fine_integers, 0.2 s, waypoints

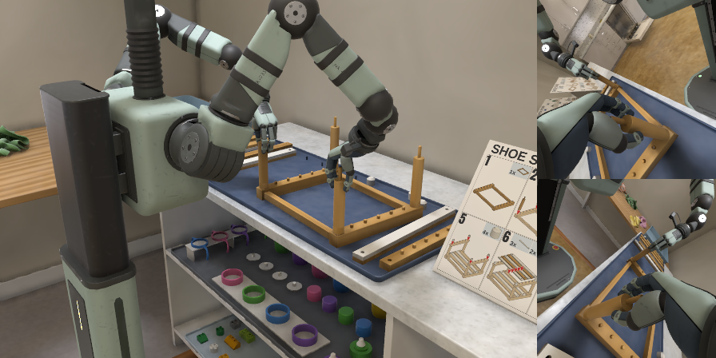R 372 -257 156, -1 0 -100, 5 100 0, 19, tips 11 23 104, 20 55 105, 5 54 105, -8 34 50. L 396 66 156, 1 1 -100, 21 98 1, 26, tips 13 -21 104, 20 -60 106, 5 -58 105, -8 -33 50. Base. Camera -428 -1072 634, 55 75 -38, 80 -60 -2
37217,-25742,15587,-851,-31341,32,1904,1096,2308,10413,2025,5522,10503,518,5422,10487,-838,3395,5028,39637,6623,15635,3342,31191,102,2593,1332,-2080,10367,2037,-6041,10559,481,-5826,10464,-819,-3349,4985,0,0,0

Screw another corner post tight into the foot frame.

37103,-25838,15436,-7877,-30338,10,507,1378,3545,10099,1920,4936,10412,505,4888,10302,-839,3395,4941,39595,6688,15610,-3763,31167,-19,2691,1347,-2062,10363,2032,-6021,10555,479,-5847,10450,-819,-3349,5285,-3,5,-6
